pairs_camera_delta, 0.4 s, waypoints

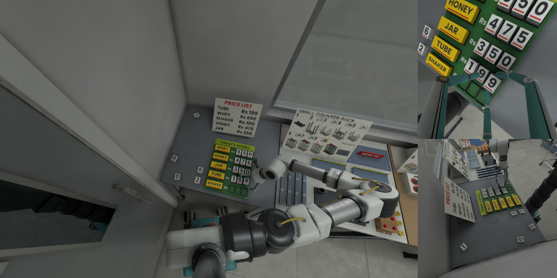R 218 253 1116, -31 37 88, 92 34 18, 44, tips 0 -28 200, 25 14 199, -25 14 200. Base. Camera 1155, -1 -46 -89

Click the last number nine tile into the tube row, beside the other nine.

position x=+0 y=+5 z=+11 grip=+9 thumb thumb_x=+0 thumb_y=-6 thumb_z=+0 index index_x=+1 index_y=+3 index_z=+0 middle middle_x=-1 middle_y=+4 middle_z=-1 | base forward=+0 left=+1 turn_left=+0.0
